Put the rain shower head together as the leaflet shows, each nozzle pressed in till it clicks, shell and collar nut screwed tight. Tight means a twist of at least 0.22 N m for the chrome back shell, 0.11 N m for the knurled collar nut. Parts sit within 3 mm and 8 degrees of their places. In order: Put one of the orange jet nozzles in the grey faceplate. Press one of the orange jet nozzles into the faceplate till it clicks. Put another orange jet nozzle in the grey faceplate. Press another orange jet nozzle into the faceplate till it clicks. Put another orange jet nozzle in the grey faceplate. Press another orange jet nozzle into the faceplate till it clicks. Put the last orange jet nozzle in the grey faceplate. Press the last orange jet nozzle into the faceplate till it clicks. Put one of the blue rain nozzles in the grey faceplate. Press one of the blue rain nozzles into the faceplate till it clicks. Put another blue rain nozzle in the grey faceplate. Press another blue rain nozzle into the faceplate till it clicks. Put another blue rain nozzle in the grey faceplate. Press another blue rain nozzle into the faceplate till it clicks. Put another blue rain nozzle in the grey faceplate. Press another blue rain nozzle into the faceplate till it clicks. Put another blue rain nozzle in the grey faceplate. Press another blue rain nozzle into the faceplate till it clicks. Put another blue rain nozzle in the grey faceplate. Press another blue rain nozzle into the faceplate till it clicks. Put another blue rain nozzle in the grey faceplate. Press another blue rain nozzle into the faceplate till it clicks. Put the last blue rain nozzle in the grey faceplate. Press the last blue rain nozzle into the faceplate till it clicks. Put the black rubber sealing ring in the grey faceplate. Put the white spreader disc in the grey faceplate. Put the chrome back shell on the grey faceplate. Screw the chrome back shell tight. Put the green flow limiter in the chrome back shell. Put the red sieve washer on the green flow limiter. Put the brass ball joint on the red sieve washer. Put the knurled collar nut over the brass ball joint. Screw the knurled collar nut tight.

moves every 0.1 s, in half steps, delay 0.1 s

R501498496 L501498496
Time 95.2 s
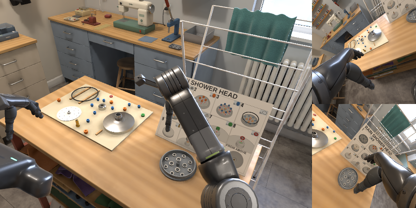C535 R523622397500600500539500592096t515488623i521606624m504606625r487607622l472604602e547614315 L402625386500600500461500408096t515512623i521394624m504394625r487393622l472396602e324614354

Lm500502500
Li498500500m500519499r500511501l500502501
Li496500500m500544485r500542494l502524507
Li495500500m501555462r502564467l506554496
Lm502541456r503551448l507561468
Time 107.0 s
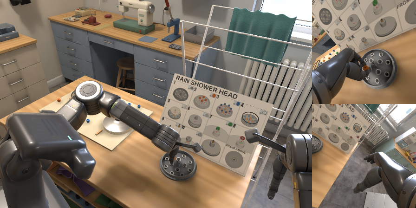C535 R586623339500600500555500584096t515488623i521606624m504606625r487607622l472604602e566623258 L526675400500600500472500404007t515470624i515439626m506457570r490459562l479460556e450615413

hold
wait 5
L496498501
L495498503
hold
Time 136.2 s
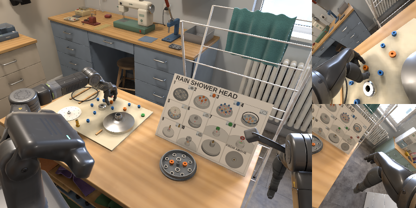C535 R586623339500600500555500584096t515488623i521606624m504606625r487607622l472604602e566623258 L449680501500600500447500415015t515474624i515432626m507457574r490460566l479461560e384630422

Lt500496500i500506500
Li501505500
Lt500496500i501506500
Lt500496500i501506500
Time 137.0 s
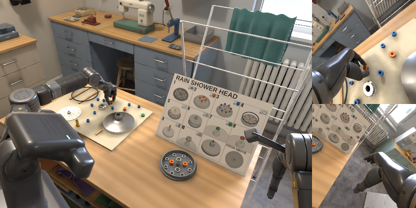C535 R586623339500600500555500584096t515488623i521606624m504606625r487607622l472604602e566623258 L449680501500600500447500415007t515470624i516440625m507456572r490460565l479461558e384630422

L499468496500506500500m500500498r500500498l500499498
L507450489500512500500
L523440475500520500500m500500498r500499498
L544448449500526500500e502480500
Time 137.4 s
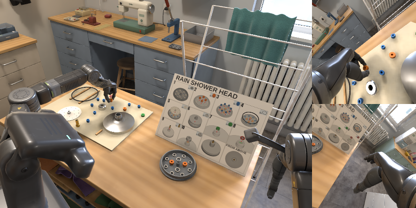C535 R586623339500600500555500584096t515488623i521606624m504606625r487607622l472604602e566623258 L451672499500600499440500420007t515470624i516440625m507456570r490460562l478460556e384629422

L564464425500528500500e499484498
L579480408500528500500e499490498
L585490402500528500500e508494502
L585496400500528500500e514494503
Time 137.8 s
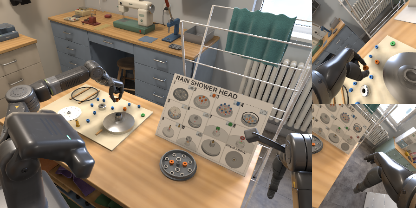C535 R586623339500600500555500584096t515488623i521606624m504606625r487607622l472604602e566623258 L464667485500600500427500432007t515470624i516440625m507456569r490459562l478460556e384626422

L585498402498528500500e521492505
L584498404498528500500
L584498404498528500500
L585498402500528500500
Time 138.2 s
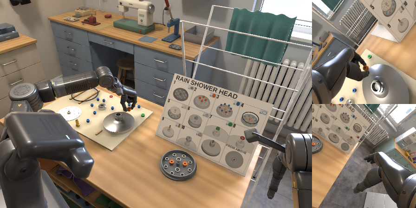C535 R586623339500600500555500584096t515488623i521606624m504606625r487607622l472604602e566623258 L484667462500600499413500450007t515470624i516440625m507456569r490459562l478460556e389625423

L584498404500528500500e549486508
L584498404498528500500
L584496404499528498500
L583498401500528498500
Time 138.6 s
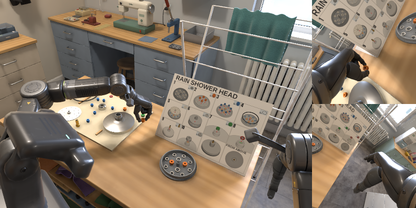C535 R586623339500600500555500584096t515488623i521606624m504606625r487607622l472604602e566623258 L499667444500600499406499466007t515470624i516440625m507456569r490459562l478460556e401622425

L582498405500528500500e572488502
L585498402500528500500e581486498
L584496404500528500500e584492494
L579498407500528498500e585496490
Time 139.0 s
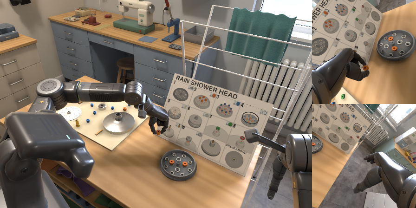C535 R586623339500600500555500584096t515488623i521606624m504606625r487607622l472604602e566623258 L517668424499600500401499486007t515470624i516440625m507456569r490459562l478460556e417620425

L573504415499528498500e580498487
L561514431498528500500e569506487
L542530449500528500500e556524491
L524534471500522498500e530530497
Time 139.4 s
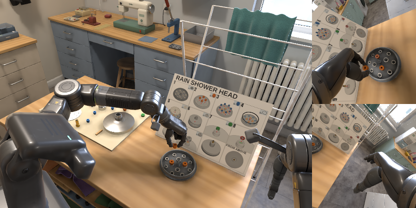C535 R586623339500600500555500584096t515488623i521606624m504606625r487607622l472604602e566623258 L533671407499600500400499509007t515470624i516440625m507456569r490459562l478460556e432621422

L507532487500514498500e516526500
L500518498499506498500e504514501
L496510499
hold
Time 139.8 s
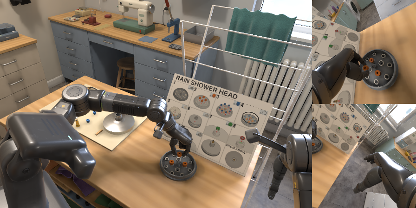C535 R586623339500600500555500584096t515488623i521606624m504606625r487607622l472604602e566623258 L534676405500600499401500516007t515470624i516440625m507456569r490459562l478460556e433625422

hold
hold
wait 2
L495498503
hold
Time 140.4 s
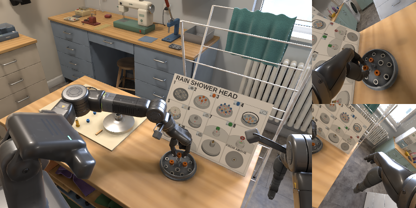C535 R586623339500600500555500584096t515488623i521606624m504606625r487607622l472604602e566623258 L534676405500600499401500516007t515470624i516440625m507456569r490459562l478460556e433625422

hold
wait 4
L498506500502502500500
L498514500
L498516500
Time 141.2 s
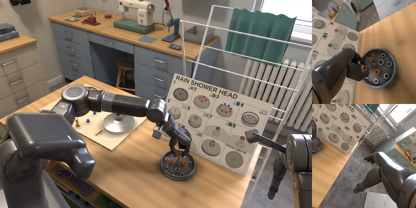C535 R586623339500600500555500584096t515488623i521606624m504606625r487607622l472604602e566623258 L534677406500600500401500517007t515470624i516440625m507456569r490459562l478460556e433626422

L498512500
L498508500
L498508500
hold
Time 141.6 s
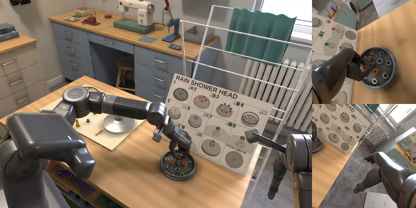C535 R586623339500600500555500584096t515488623i521606624m504606625r487607622l472604602e566623258 L534680406500600500401500517007t515470624i516440625m507456569r490459562l478460556e433627422

hold
hold
Lt501497499i500502499
Lt500499500i500501500
Lt500501500i500499500
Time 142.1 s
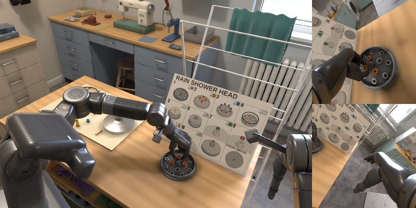C535 R586623339500600500555500584096t515488623i521606624m504606625r487607622l472604602e566623258 L534681406500600500401500517007t515470624i515439625m507456569r490459562l478460556e433627422

Lt500502500i500499500
Lt500502500i500498500
Lt500503500i500497500
Li500495500m500500501r500500501
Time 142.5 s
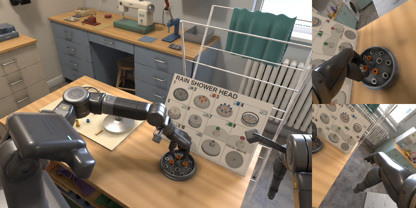C535 R586623339500600500555500584096t515488623i521606624m504606625r487607622l472604602e566623258 L534681406500600500401500517010t515472624i516438625m507456569r490459562l478460556e433627422

Lt500501500m500500502r500500502l500500501
Li499497500m500501503l500500502
Lm499500502r500500502
Lm499500502r500500502
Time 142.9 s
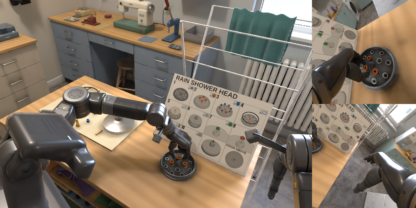C535 R586623339500600500555500584096t515488623i521606624m504606625r487607622l472604602e566623258 L534681406500600500401500517014t515474624i515433625m506457572r490459564l478460558e433627422

L498492500m500500502l500501501
L496484501m500500502r500500502
L491478504r500501501
L486476507l501500501
hold
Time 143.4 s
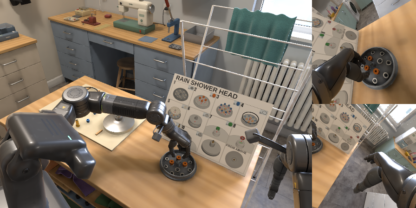C535 R586623339500600500555500584096t515488623i521606624m504606625r487607622l472604602e566623258 L533678406500600500401500517014t515474624i515433625m506457574r490460566l478461559e432626423

L495492503
hold
L498498500
Lt500497500i500503500
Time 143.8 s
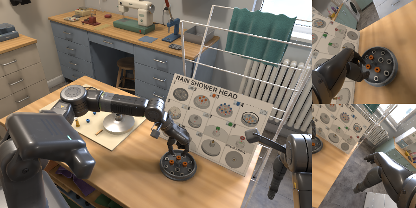C535 R586623339500600500555500584096t515488623i521606624m504606625r487607622l472604602e566623258 L532676407500600500401500517014t515474624i515433625m506457574r490460566l479461560e431626423

Lt500495500i500505500
Lt500495500i500506500
Lt500495500i501506500
Lt500496500i501506500
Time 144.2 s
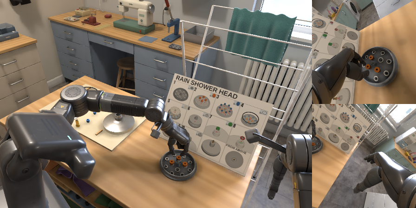C535 R586623339500600500555500584096t515488623i521606624m504606625r487607622l472604602e566623258 L532676407500600500401500517005t515468624i516440626m506457574r490460566l479461560e431626423

Lt500496500i501506500
Lt500496500i501506500
Lt500495500i501506500
Lt500495500i501505500
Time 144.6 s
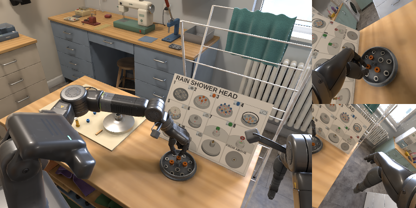C535 R586623339500600500555500584096t515488623i521606624m504606625r487607622l472604602e566623258 L532676407500600500401500517000t515463624i517446626m506457574r490460566l479461560e431626423

Lt500495500i500504499
Lt500495500
L498502500t500496498i500505498
L498506500t500496498i501506498m500500498r500499498l500500498
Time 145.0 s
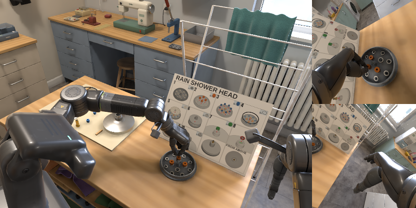C535 R586623339500600500555500584096t515488623i521606624m504606625r487607622l472604602e566623258 L532677407500600500401500517000t515460625i516448626m506457574r490460566l479461560e431626423

L496512499m500500497r500500497
L496514501m500500497l500500497
L495518503m500500497r500500497
L493524504m500500497l500499498
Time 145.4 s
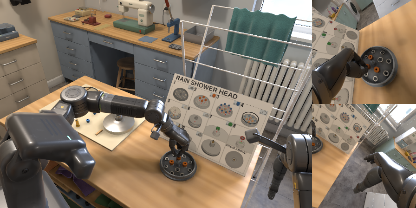C535 R586623339500600500555500584096t515488623i521606624m504606625r487607622l472604602e566623258 L532678407501600500401501517000t515461624i517450625m506457570r490460562l479461556e431627423

L493526504
Lr499499499
Ll500500499
Li501503499
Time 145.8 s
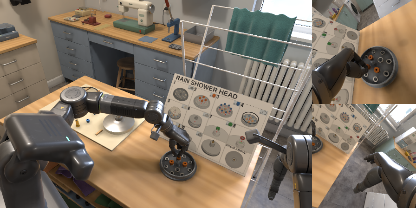C535 R586623339500600500555500584096t515488623i521606624m504606625r487607622l472604602e566623258 L533678407502600500401502517000t515461624i517451625m506457569r490459561l478460555e431627423

L491522502t501496498i501502499
L492512500t501501499i500496501m500500501r500500501l501501501
L494498499t500509500i498486502m500500504r500500502l500500502
L494480499501498502500t500515500i498481501m500500505r500499503l500500502e503480497
L493460502502494500500i498480500m500500504r500499503l500500502
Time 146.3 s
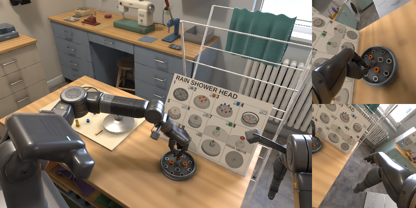C535 R586623339500600500555500584096t515488623i521606624m504606625r487607622l472604602e566623258 L532678407500600500401500516000t515466624i517445626m506457571r490459562l478460556e431626423

L475448518500488500500m500500502r500500502
L450452541500482500500i499496499l500500502
L425468568500480500500i499500500r500501501
L408484586500480500500l501500501e408498512
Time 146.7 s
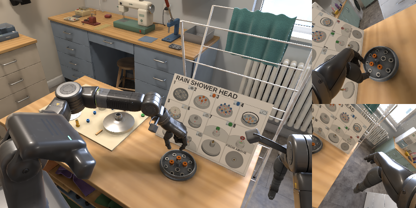C535 R586623339500600500555500584096t515488623i521606624m504606625r487607622l472604602e566623258 L526669413500600500400500507019t515476624i515429625m506457574r490459565l478460559e421622424

L400496594500480500500r500501501e403506509
L400498594500478500500t500499500l501501500e406512503
L406498596500480502500e418512498
L409498601500480502500e429512495
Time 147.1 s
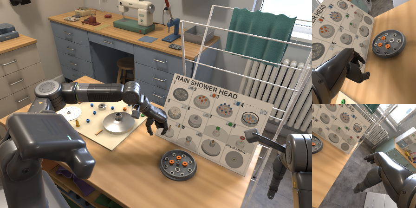C535 R586623339500600500555500584096t515488623i521606624m504606625r487607622l472604602e566623258 L506668432500600500400500491018t515476624i515429625m506457574r490460566l479461559e402624425

L414498602500480500500e442512494
L417498607500478500500e451510492
L421500610500478502500
L426498613502478500500
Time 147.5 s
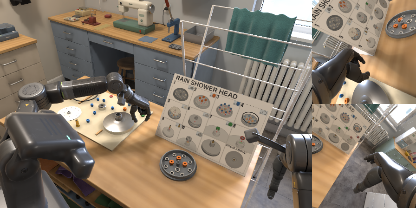C535 R586623339500600500555500584096t515488623i521606624m504606625r487607622l472604602e566623257 L488668455500600499403500477018t515476624i515429625m506457574r490460566l479461559e391626424

L430502612502480500500
L438500606502480500500
L446506590500478500500
L457514572502480500500
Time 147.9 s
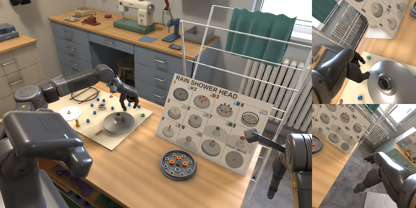C535 R586623339500600500555500584096t515488623i521606624m504606625r487607622l472604602e566623257 L474669478500600500407500462018t515476624i515429625m506457574r490460566l479461559e390628424

L472522545502486500500e507504504
L486526521502492500500e505500503
L496516507e502500500
Le502500500
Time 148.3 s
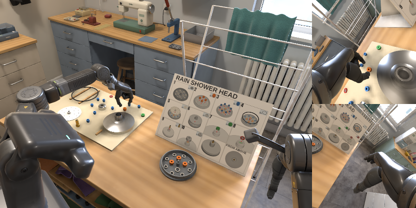C535 R586623339500600500555500584096t515488623i521606624m504606625r487607622l472604602e566623258 L469674487500600500411500454018t515476624i515429625m506457574r490460566l479461559e391629424

hold
L499498498
L499498498
hold
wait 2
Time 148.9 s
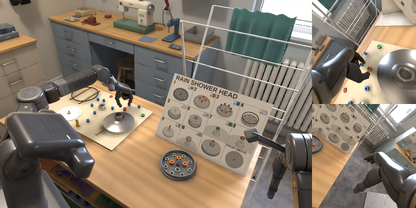C535 R586623339500600500555500584096t515488623i521606624m504606625r487607622l472604602e566623258 L469674487500600500411500454018t515476624i515429625m506457574r490460566l479461559e390629424

hold
hold
L501496496
hold
L501496496
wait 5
L499516498500498502500
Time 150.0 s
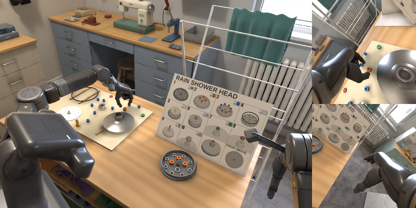C535 R586623339500600500555500584096t515488623i521606624m504606625r487607622l472604602e566623258 L469674487500600500411500454018t515476624i515429625m506457574r490460566l479461559e390629424

L499532498
L499532498
L499518498
hold
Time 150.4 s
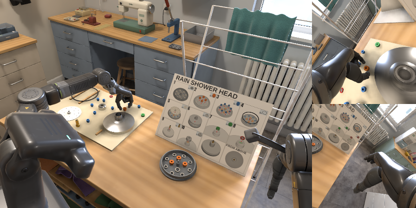C535 R586623339500600500555500584096t515488623i521606624m504606625r487607622l472604602e566623258 L469680487499600500412499453018t515476624i515429625m506457574r490460566l479461559e390631424

hold
hold
Lt500497500i500504500
hold
L499498498i500504500
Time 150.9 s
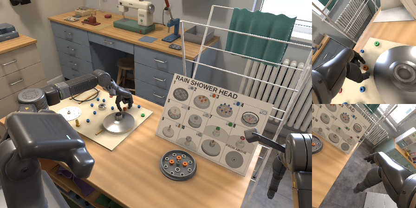C535 R586623339500600500555500584096t515488623i521606624m504606625r487607622l472604602e566623258 L469680486499600500412499453016t515474624i515431625m506457574r490460566l479461559e390631424

Lt500497500i501504500
Li501504500
Lt499497500i500504500
Lt500497500i500504500
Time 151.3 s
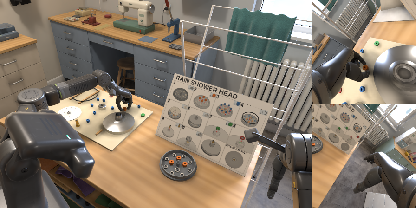C535 R586623339500600500555500584096t515488623i521606624m504606625r487607622l472604602e566623258 L469680486499600500412499453010t515471624i516436626m506457574r490460566l479461559e390631424

Li500504500
Lt500497500i500505500
Lt500499500i500502499
Lt500498500i500503499m500500498r500499498l500500499
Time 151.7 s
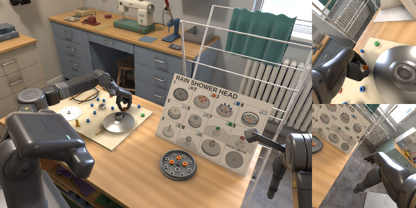C535 R586623339500600500555500584096t515488623i521606624m504606625r487607622l472604602e566623258 L469680486499600500412499453007t515470624i515439626m506457574r490460566l479461559e390631424

Lt501496499i501505498m500500497l500499498
L500488498i501505499r500500497
L500468498500502500500m500500497r500500498l500499498
L507450489500506498500
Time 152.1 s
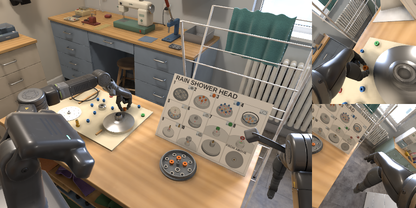C535 R586623339500600500555500584096t515488623i521606624m504606625r487607622l472604602e566623258 L469679486499600500412499453007t515470624i516440625m506457571r490460563l479460557e390631424

L518440471500512498500
L535448445500516500500
L554464419500518502500e506480500
L567482399500518500500
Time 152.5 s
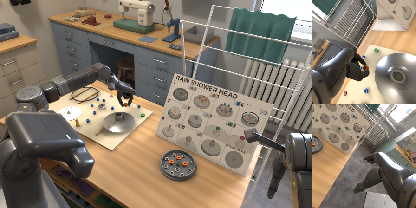C535 R586623339500600500555500584096t515488623i521606624m504606625r487607622l472604602e566623258 L476668476499600500407499463007t515470624i516440626m506456570r490459562l478460556e390627424

L571492392500516500500
L569496391500516500500
L569496391498518500500e530490505
L568498393498518500500e534486504
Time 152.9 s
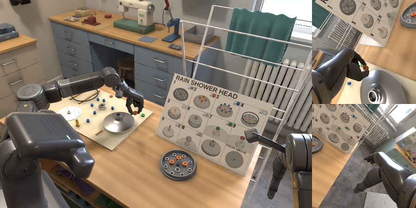C535 R586623339500600500555500584096t515488623i521606624m504606625r487607622l472604602e566623258 L490668454499600500403499475007t515470624i516440626m506456570r490459562l478460556e394626424

L570498394500516500500e544484505
L570498394500516500500e550484504
L568498393500516500500
L568498393498518500500
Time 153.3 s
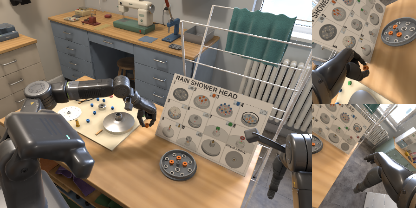C535 R586623339500600500555500584096t515488623i521606624m504606625r487607622l472604602e566623258 L505668432499600500401499486007t515470624i516440626m506456570r490459562l478460556e403622425

L568498393499518498500
L568498395500516498500e571484495
L568498393500516500500e579482491
L567498397500518500500e584484486
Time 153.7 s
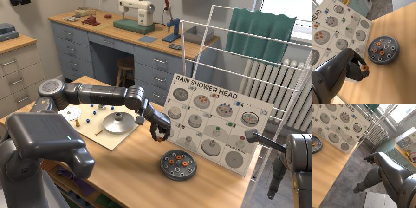C535 R586623339500600500555500584096t515488623i521606624m504606625r487607622l472604602e566623258 L518668413499600500400499497007t515470624i516440626m506456570r490459562l478460556e418619424

L561504404498518500500e578492485
L551514422500516498500
L535530445500516500500
L518534468500514500500
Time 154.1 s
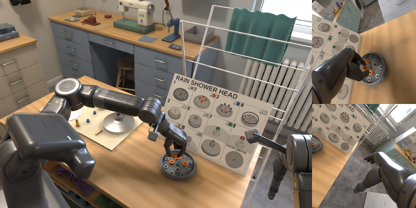C535 R586623339500600500555500584096t515488623i521606624m504606625r487607622l472604602e566623258 L530670395499600500400499509007t515470624i516440626m506456570r490459562l478460556e433619421

L505532487499510498500
L499520498
L496508501
hold
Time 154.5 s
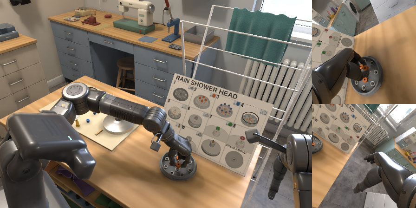C535 R586623339500600500555500584096t515488623i521606624m504606625r487607622l472604602e566623258 L532676392500600500401500515007t515470624i516440626m506456570r490459562l478460556e434622422

hold
hold
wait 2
L495498503
hold
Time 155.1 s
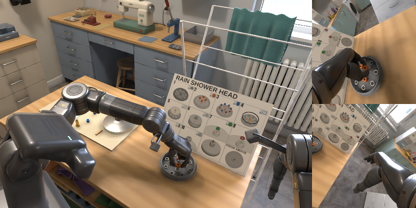C535 R586623339500600500555500584096t515488623i521606624m504606625r487607622l472604602e566623258 L532676392500600500401500515007t515470624i516440626m506456570r490459562l478460556e434622422

hold
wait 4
L498508500500502500500
L500516498
L500516500
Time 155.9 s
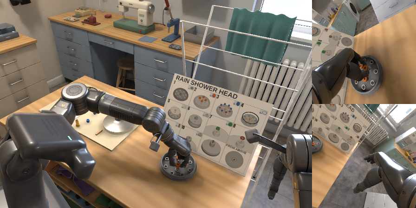C535 R586623339500600500555500584096t515488623i521606624m504606625r487607622l472604602e566623258 L532678392500600500401500516007t515470624i516440626m506456570r490459562l478460556e434624422

L498510500
L496508501
L496508499
L498504500
